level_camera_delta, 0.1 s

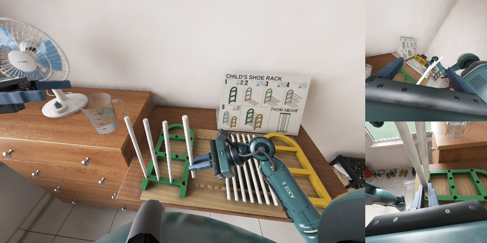R 35 426 256, -86 51 6, 1 -10 100, 10. L -301 172 301, 97 7 24, 25 -29 -92, 110. Base. Camera 582, 0 67 74, 100 0 0

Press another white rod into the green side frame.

R482509498491510511490 L500500500
